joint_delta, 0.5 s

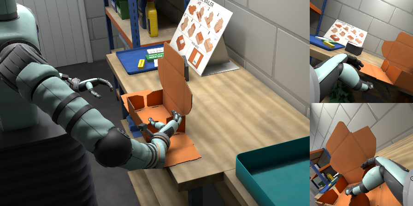R joints 41 54 -83 93 49 43 67, 424 -91 933, -4 100 -7, 99 5 12, 71, tips 19 -1 105, 18 82 105, 7 83 105. L joints -35 40 -14 115 3 17 85, 285 252 895, 50 -82 -30, -87 -47 -16, 50, tips 13 -8 105, 18 -70 105, 4 -71 106. Torso joints 327. Base. Camera 107 -1246 1659, 22 85 -49, 96 -29 -7

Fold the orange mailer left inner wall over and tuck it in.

R501497496493498501506502t494498499i500500500m496499500 L501487499456495557491501t500501500i500500500m500500500 B500500500
